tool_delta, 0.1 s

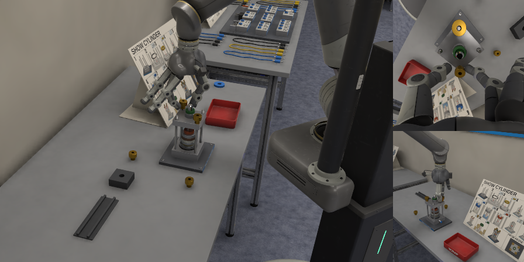R 3 650 1254, 0 100 0, -91 0 -42, 29, tips 0 -28 176, 30 123 158, 0 25 178, -30 122 160. Base. Camera 824, 3 51 86, 100 -6 0

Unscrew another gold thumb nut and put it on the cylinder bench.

R491503499500500544497t500500500i500501499m500497500r500503497 B500500500
